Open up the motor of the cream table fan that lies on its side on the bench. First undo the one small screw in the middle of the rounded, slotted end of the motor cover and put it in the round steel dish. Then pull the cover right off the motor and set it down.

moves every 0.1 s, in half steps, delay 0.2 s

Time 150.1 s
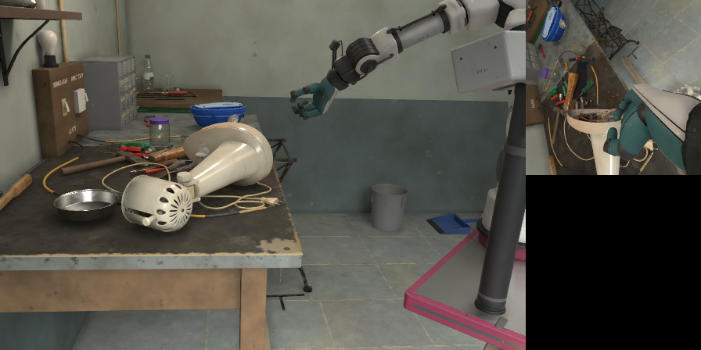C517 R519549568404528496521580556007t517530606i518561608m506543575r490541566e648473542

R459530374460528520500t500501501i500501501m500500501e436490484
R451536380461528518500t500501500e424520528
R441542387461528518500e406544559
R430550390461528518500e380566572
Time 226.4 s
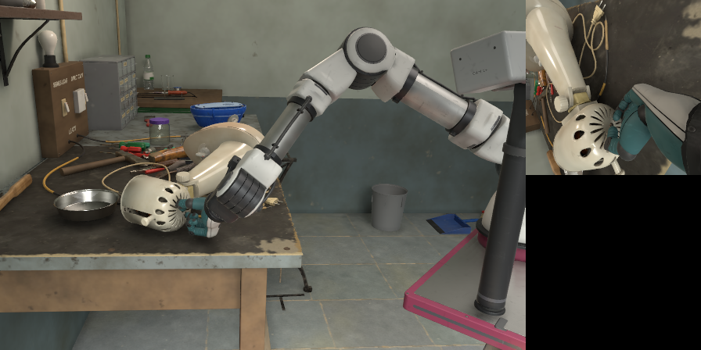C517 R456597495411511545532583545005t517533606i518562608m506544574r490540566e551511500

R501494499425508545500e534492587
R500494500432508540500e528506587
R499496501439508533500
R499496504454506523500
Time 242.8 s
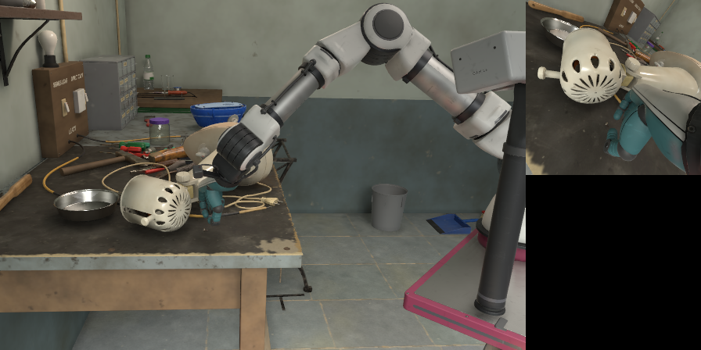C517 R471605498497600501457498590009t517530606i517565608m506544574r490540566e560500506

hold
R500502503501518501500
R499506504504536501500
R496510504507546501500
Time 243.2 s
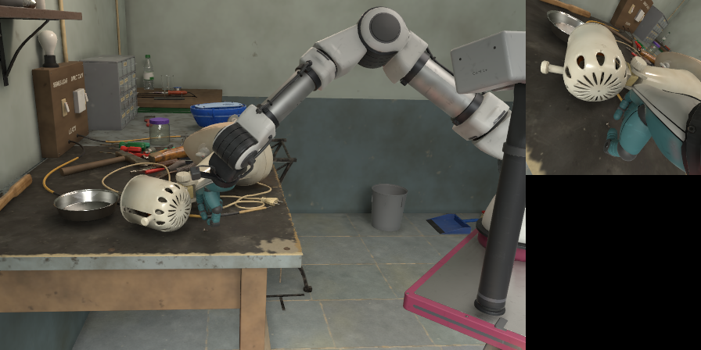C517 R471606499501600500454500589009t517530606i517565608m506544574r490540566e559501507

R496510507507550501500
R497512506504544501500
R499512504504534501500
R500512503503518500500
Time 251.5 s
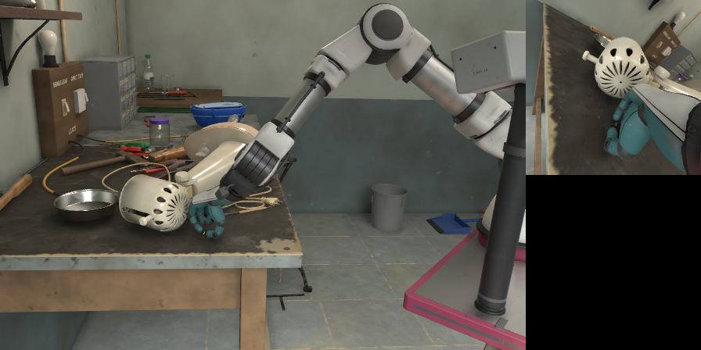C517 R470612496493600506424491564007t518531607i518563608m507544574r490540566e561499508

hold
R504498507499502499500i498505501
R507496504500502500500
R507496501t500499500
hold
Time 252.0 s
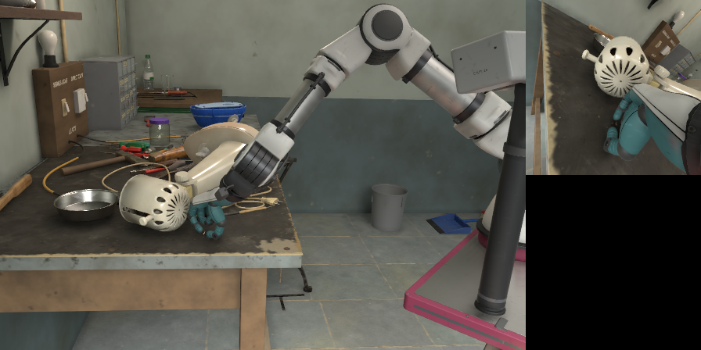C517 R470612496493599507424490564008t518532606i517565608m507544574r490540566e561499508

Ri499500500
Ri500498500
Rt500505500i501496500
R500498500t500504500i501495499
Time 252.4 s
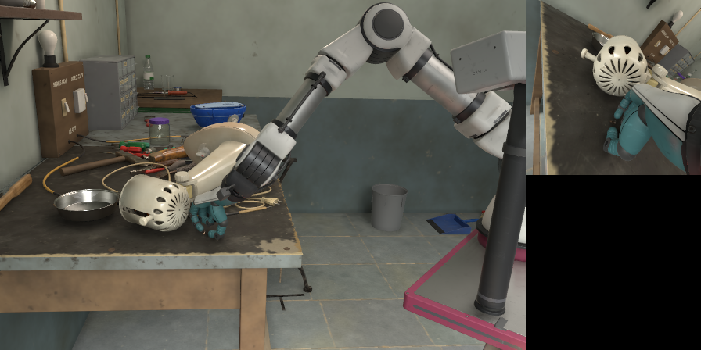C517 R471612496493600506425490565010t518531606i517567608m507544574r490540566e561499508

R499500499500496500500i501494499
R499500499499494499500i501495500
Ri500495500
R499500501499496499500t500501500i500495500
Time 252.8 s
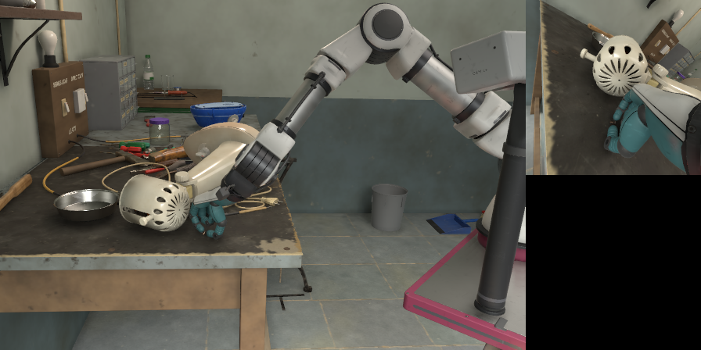C517 R470612496493600506424491564003t518535606i518562608m507544574r490540566e561499508

R497500500499494499500t499502500i500495500
R499500501499494499500t500502501i501495500
R500500500t500502501i501495500
R500500500500498500500t500503501
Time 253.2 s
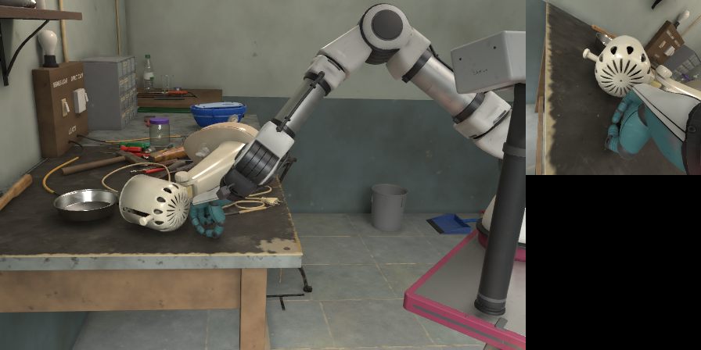C517 R470612496494600505422492562000t518536606i519556608m507544574r490540566e561499509

R500500500
Rt500499500
Rt500501498i500497498m500500499r500500499
Rt501503498i501496497m500500497r500500497
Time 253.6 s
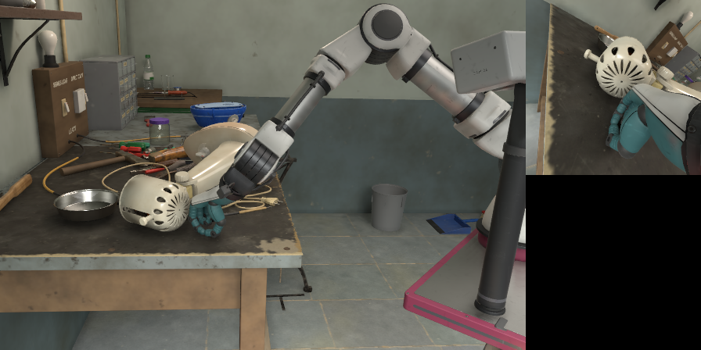C517 R469612496494600504420493560000t517538607i519552608m507544574r490540566e561499510

hold
Rm500500497r500500497
Rm500500497r500500497
hold
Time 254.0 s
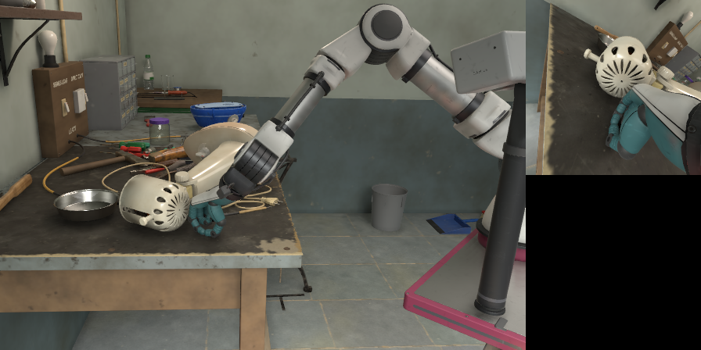C517 R469612497494600504420493560000t518538606i520551607m507544572r490540564e561499510

R501496499t500503499m500500497r500500497
R501492499
R501488499m500500497r500501498
R504486498
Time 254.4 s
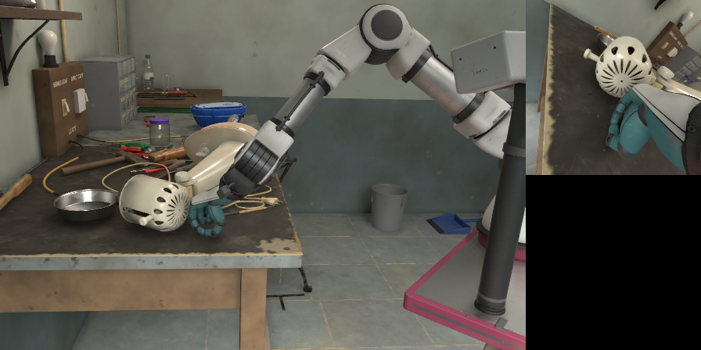C517 R469612497494600504420493560000t518538606i520551607m507544568r490541560e561499510

R506484497
R507482496m500501499r500501499
R507478496
R508476494
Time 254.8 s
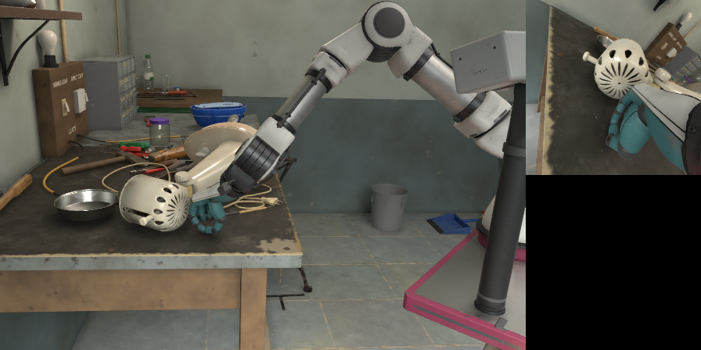C517 R470610496494600504420493560000t518538606i520551607m507544565r490542558e563497510

R507484496
R504492498
hold
hold
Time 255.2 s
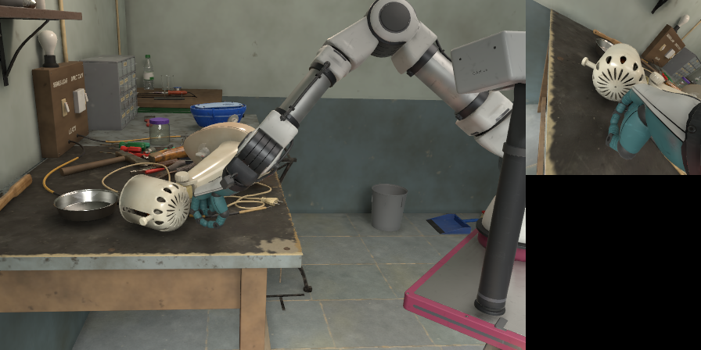C517 R471607496494600504420493560000t518538606i520551607m507545565r490542558e564495509

hold
hold
R500498497
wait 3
R504474498499500501500
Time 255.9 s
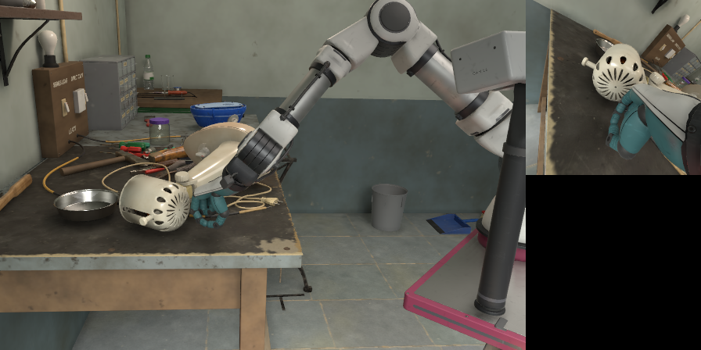C517 R471607495494600504420493560000t518538606i520551607m507545565r490542558e564495509

R507448496497500503500
R508420494493500504500
R508410494492500506500
R500410497492500506500
R489422500492502506500
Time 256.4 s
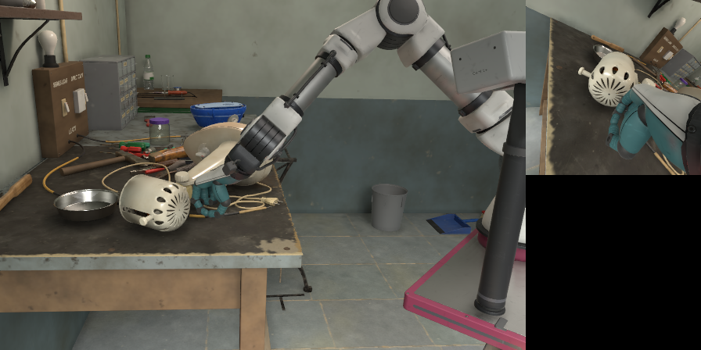C517 R472598495492600502421493560000t518538606i520551607m507545565r490542558e569490509

R471432508489502509500
R455440515486502512500
R437450523482502513500
R422456528479502516500
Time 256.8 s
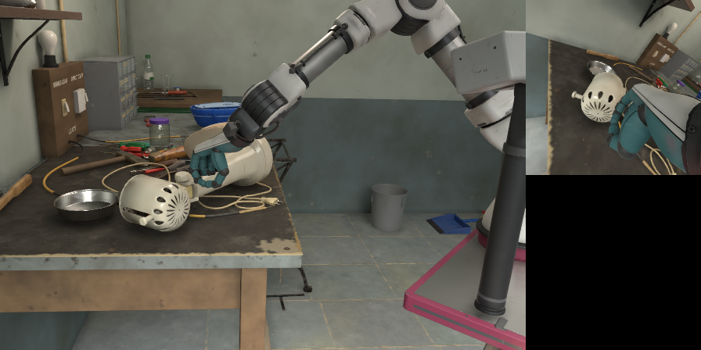C517 R469581495487599495422493562000t518538606i520551607m507545565r490542558e577483511

R410464531479502516500
R405470534481502518500
R403478535481502518500
R408484534481502518500
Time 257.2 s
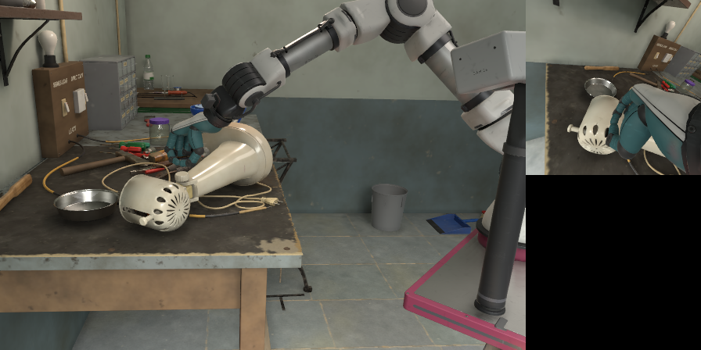C517 R453572500478596482423494564000t518538606i520551607m507545565r490542558e573489517

R410496534482502516500
R417506532483502515500
R433514525488502513500
R444520521490502510500
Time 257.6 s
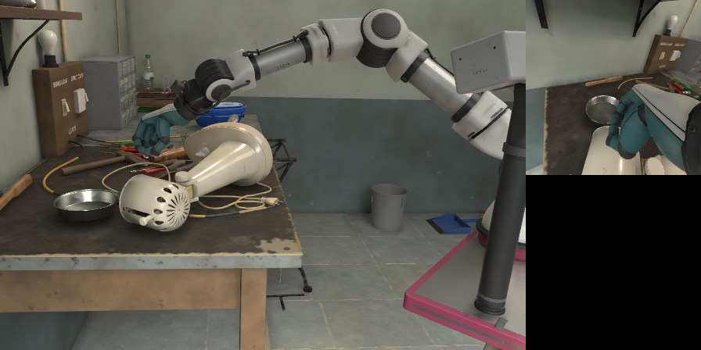C517 R432569507467589469425495565000t518538606i520551607m507545565r490542558e563503524

R454526517493500507500
R459532517493500507500
R461538515495502506500
R462540517496502504500
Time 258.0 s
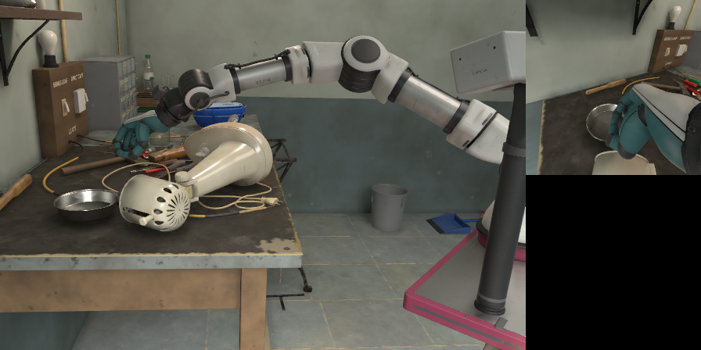C517 R418574512461584462425496566000t518538606i520551607m507545565r490542558e554520526

R464546515496500504500
R464550518496500504500
R465550517496500504500
R467550515496502504500
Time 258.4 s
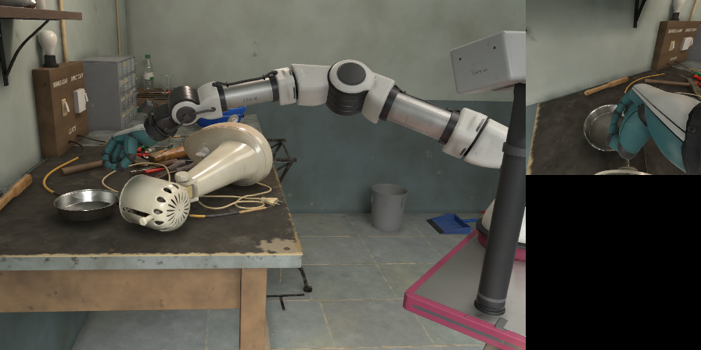C517 R410584515459582459426496567000t518538606i520551607m507545565r490542558e547535524

R468546517496502504500
R473536511
R486522509
hold
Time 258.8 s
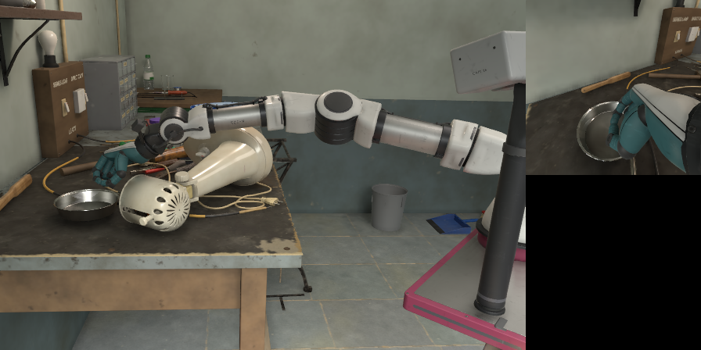C517 R402594518457579457426496567000t518538606i520551607m507545565r490542558e542552518

hold
hold
hold
hold
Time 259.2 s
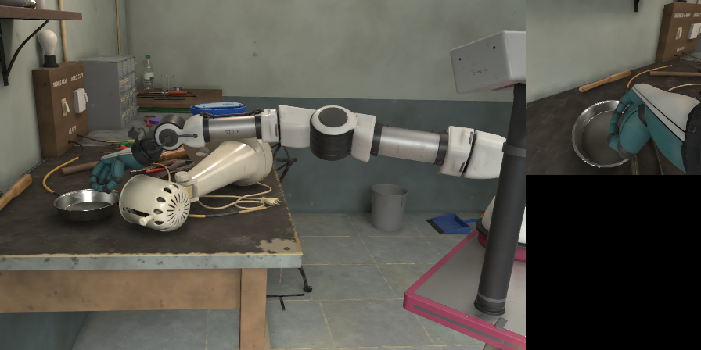C517 R401596519457579457426496567000t518538606i520551607m507545565r490542558e541554516

R504496496
hold
hold
hold
R503504500
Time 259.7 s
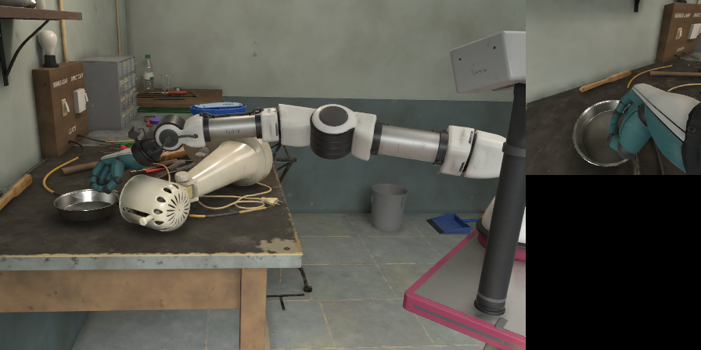C517 R401596519457579457426496567000t518538606i520551607m507545565r490542558e541553517

R501514501
R501518501
R503514500
R503506500
R503504500t501502499i500497499
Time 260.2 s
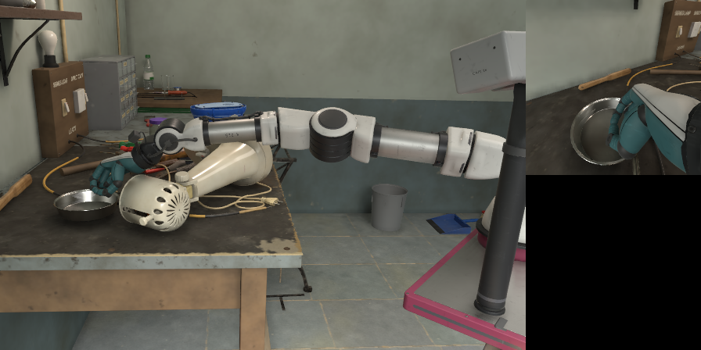C517 R401599519457579457426496567000t518538606i520551607m507545565r490542558e541555516

Rt500501500i500499500
Rt500499500i500501500
Rt500497500i500504500
Rt500494501i500506500
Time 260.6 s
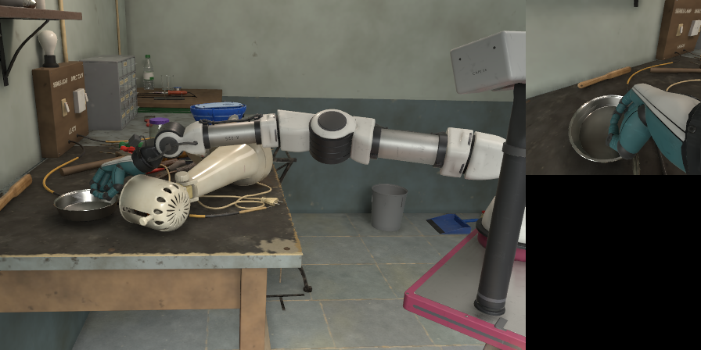C517 R401601519457579457426496567000t518538606i520551608m507545565r490542558e541556516

Rt500492502i499511500m500499504r500499504
Rt500495501i498509500m500499507r500499505
Rt500498499m500499507r500499505
Rt500500499m500500505r500499504
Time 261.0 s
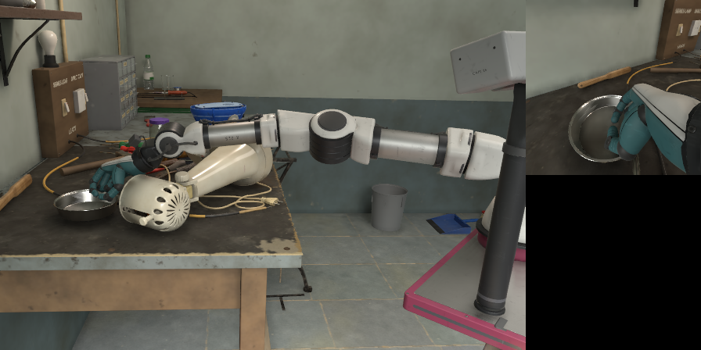C517 R401601519457579457426496567004t518533607i520558608m507544566r490542559e541556516

Rr500499503
hold
Rm499500501r500500501
hold
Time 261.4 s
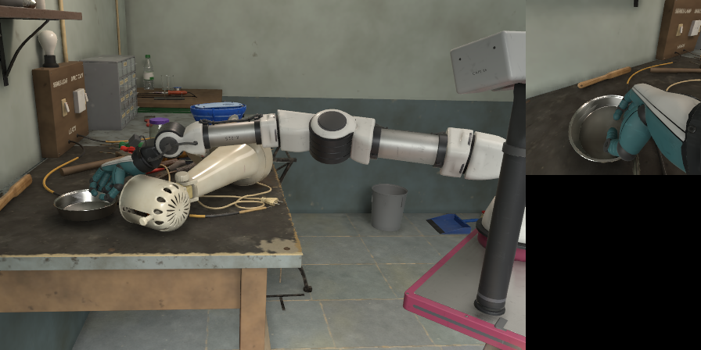C517 R401601519457579457426496567008t518531606i518563608m506544574r490540565e541556516

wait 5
R503496500
R504496501
hold
hold
hold
R511480500483506498500
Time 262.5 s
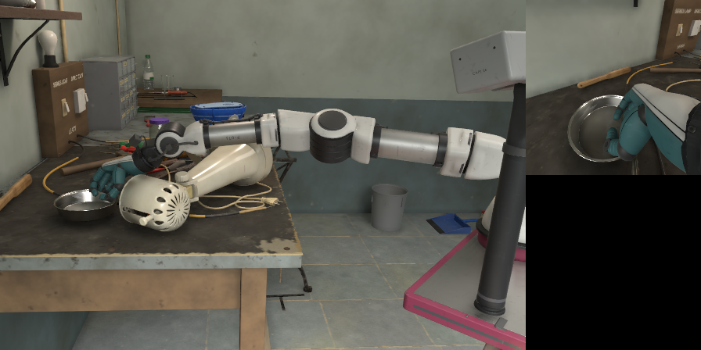C517 R401601520457579457426496567008t518531606i518564608m506544574r490540566e541556517

R520462502466514493500
R526452513452518490500
R527456515443520488500
R529460527434524485500
R529464527432526485500
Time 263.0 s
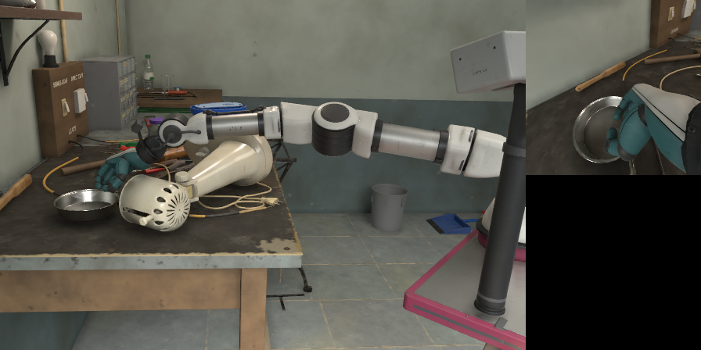C517 R405594521456568442434519573008t518531606i518564608m506544574r490540566e544552523

R529470533430526484500
R529470530433524484500
R528474526434524485500
R528472526437524488500
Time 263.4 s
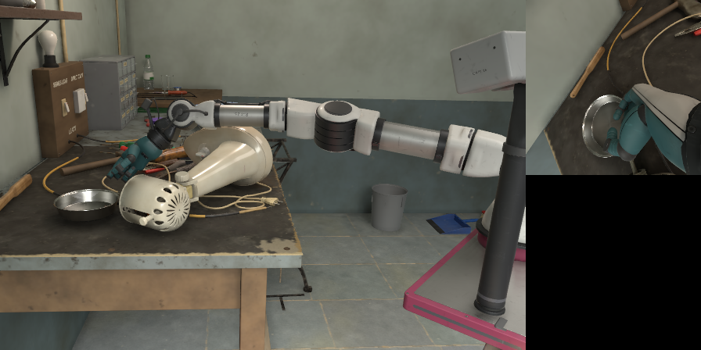C517 R409587525450544425450555566008t518531606i518564608m506544574r490540566e545552527

R525476523446520487500
R520480516457516490500
R511488505477508495500
hold
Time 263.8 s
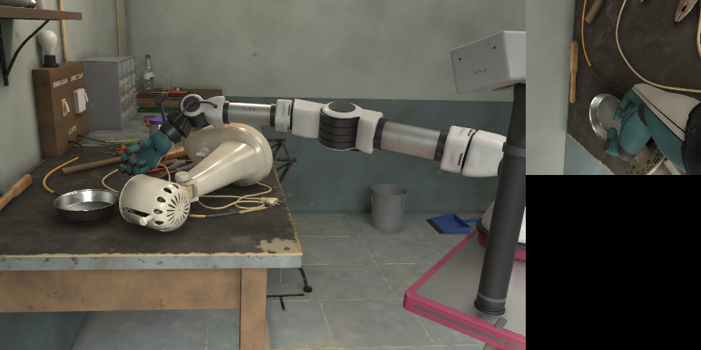C517 R414581531440515421467585542008t518531606i518564608m506544574r490540566e549553535

hold
R503498500500500500500
hold
Rt512506502i498509505m500499504r500500502
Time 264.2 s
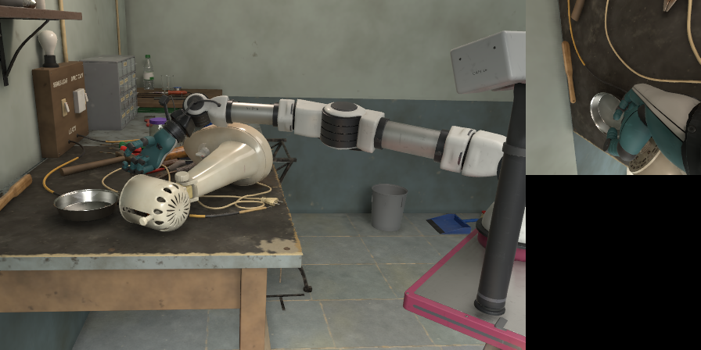C517 R415579532437509422470589534008t518531606i518564608m506544574r490540566e550554538

Rt535522500i498535510m499509530r500499516
Rt545539489i502560501m498551551r497525547
Rt534552475i505561488m498596531r493576547
Rt507552467i508539483m500594498r493597517
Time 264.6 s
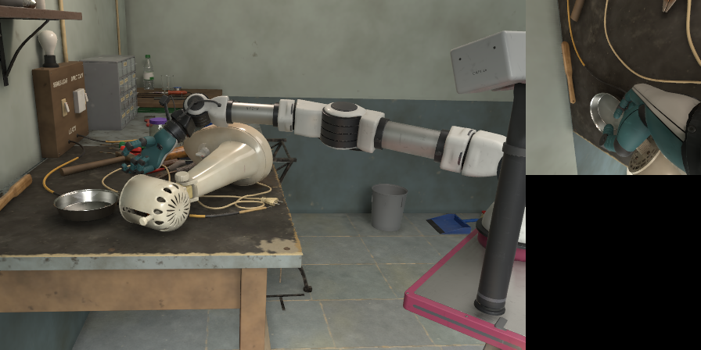C517 R415579533437509423470589534009t542543609i516587618m505546595r490539577e550554538

Rt491537474i508520485r496578482
Rt493517485i505506495r499527486
Rt495504499i503498503m500499501r500505495
Rt496493510i502488511m500451520r501478513
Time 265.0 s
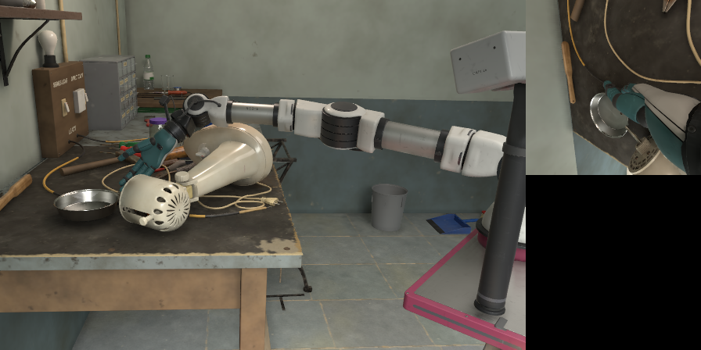C517 R415579533437509423470589534030t563597577i524639601m504645610r483633608e550554538

Rt489485517i502476518m500403499r504426511
Rt480480517i502480514m501405457r507403473
Rt480484510i501482510m502446442r506429441
Rt485490506i501491504
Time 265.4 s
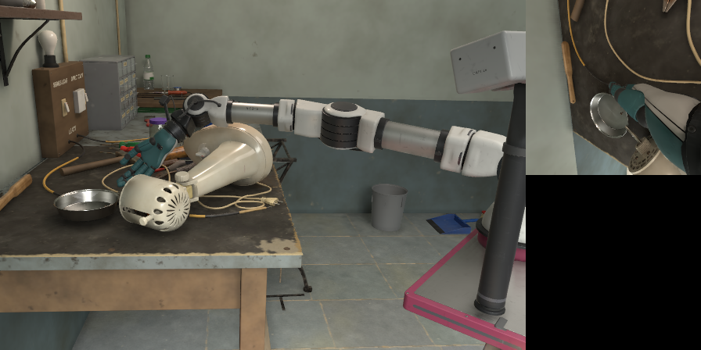C517 R415579533437509423470589534000t554595584i528628611m503593626r484608619e550554538

Rt493497500i500494503
Rt498498501i500498501m500500493r500501494
R503498497m500501495
R501510496t500498500
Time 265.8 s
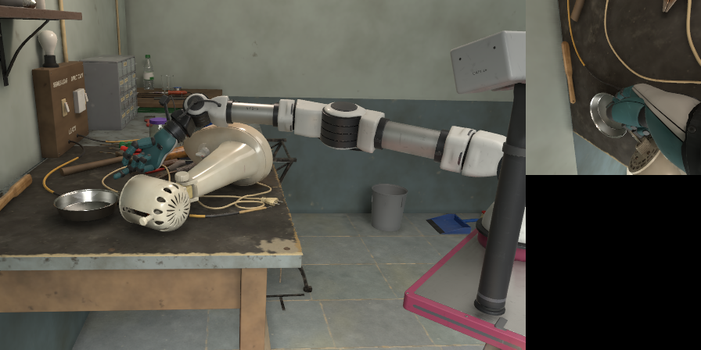C517 R415579533437509423470589534000t533580595i529611621m505540569r490537561e550554538

R501524496t500499500
R501536496
R501536496
R500530494
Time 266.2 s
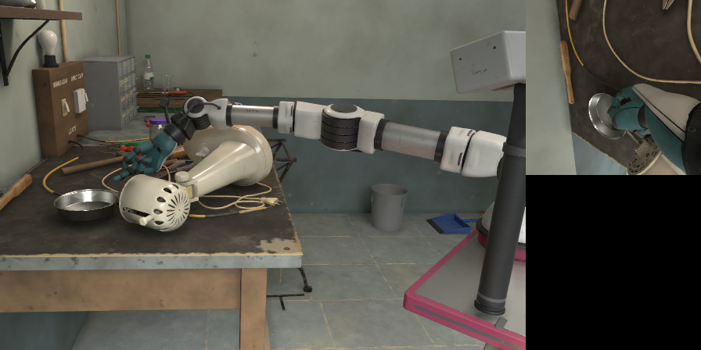C517 R415582532437509422470589534000t533578594i529610621m505541564r490538559e550555539

R498518490
R495508487499500501500
R494504483
R494500483500500503500
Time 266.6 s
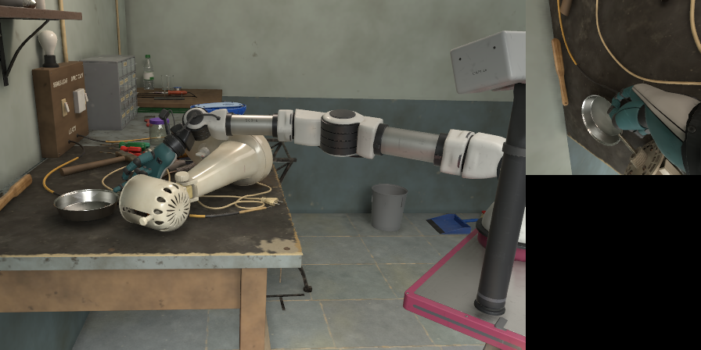C517 R414589531437509423470589534000t533578594i529610621m505541564r490538559e550559539

R492498482499500504500
R491498480499500504500
R489500473497498506500
R489498473497500506500
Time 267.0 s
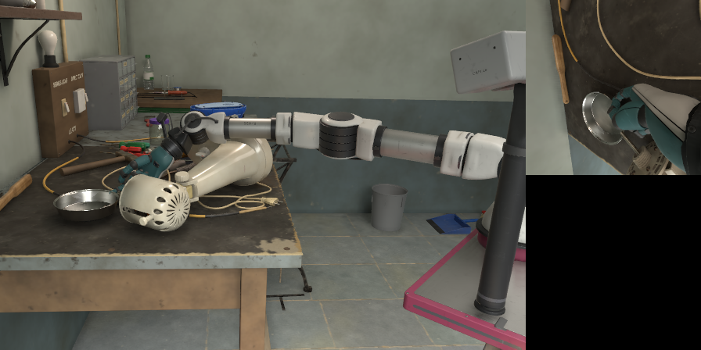C517 R413590529437507423469589533000t533578594i529611621m505541564r490538559e549560537

R489498476497500506500i500498501
R491496478497500506500
R494498480497500506500i499497501
R497496486
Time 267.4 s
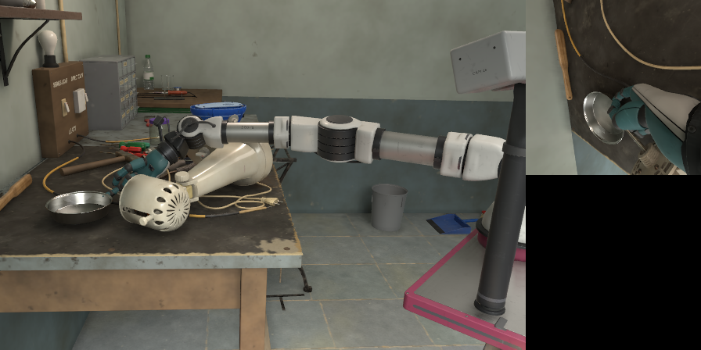C517 R410590524437504422466588532000t533578594i529612621m505541564r490538559e548562535

Ri499497501
R501494499
R506488505501498499500
R507474504i500497501
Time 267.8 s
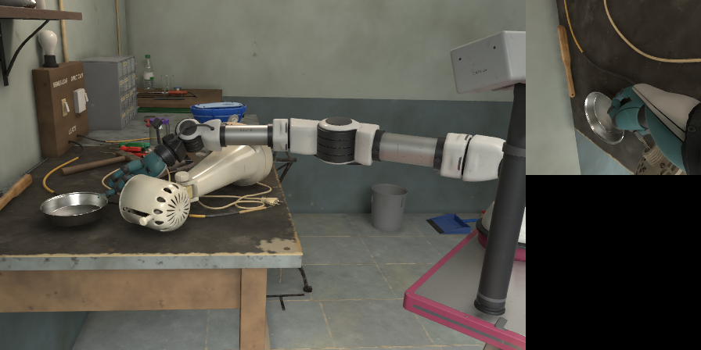C517 R409590522437501422464588531000t533578594i528610621m505541564r490538559e548562534

R504458496501502496500
R495446482501516482500i501499501
R488438469500534467500i501502500
R486440459498544465500
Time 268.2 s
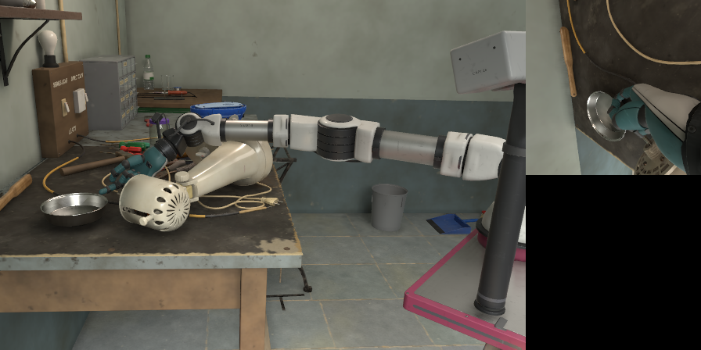C517 R409586522437503422465588532000t533578594i528608622m505541564r490538559e548559534

R487444455495550468500i500501499
R489452448492556473500
R491458442489558479500
R495470444487560485500
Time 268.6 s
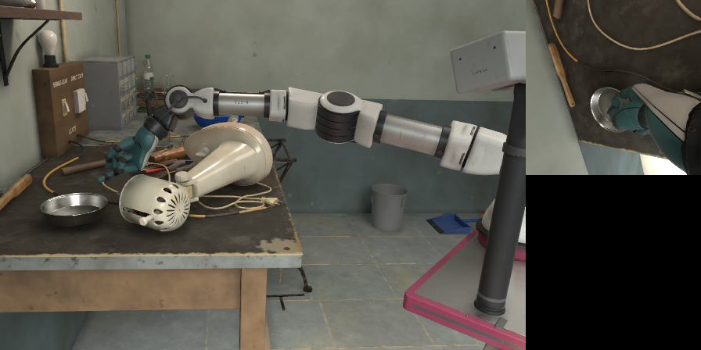C517 R406575516420518443496594535000t533578594i529609622m505541564r490538559e545545524

R498482443487562488500
R501492446487562493500
R503502450487560499500
R506512459490558505500
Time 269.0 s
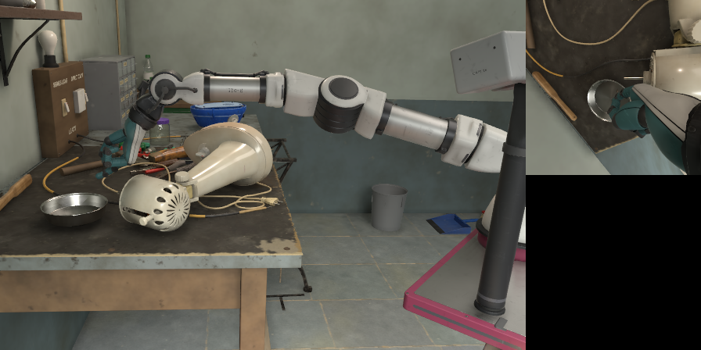C517 R404569504405527484523595521000t533578594i529610621m505541564r490538559e541536504

R507520463493554507500
R508524474493552510500
R508526480495548514500
R510528487499542516500
